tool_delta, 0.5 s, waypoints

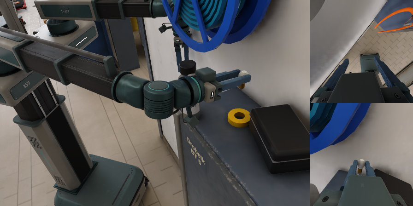R 165 380 542, 85 19 49, 51 -6 -86, 24. L 45 573 956, 0 100 0, -39 0 -92, 80. Camera 1755, -9 63 78, 99 14 0

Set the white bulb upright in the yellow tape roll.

R443497511500500500496 L500500559500500500500
